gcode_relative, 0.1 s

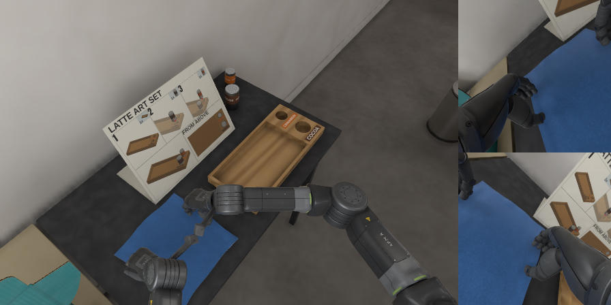R 698 -199 38, 0 0 -100, 100 -2 0, 48, tips 15 15 125, 21 78 125, 4 78 125, -12 79 122, -27 81 109. L 703 1 35, 0 0 -100, -100 3 0, 48, tips 15 -16 124, 21 -78 125, 4 -79 125, -12 -79 122, -27 -81 110. Base. Camera 363 133 959, 35 -50 -79, -82 -58 1

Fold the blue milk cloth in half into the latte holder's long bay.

T1 G91 G1 X-0.3 Y-0.1 Z-5.3 A0.0 B0.0 C0.0 S48.0
T2 G91 G1 X-0.6 Y0.1 Z-5.2 A0.0 B0.0 C0.0 S47.6
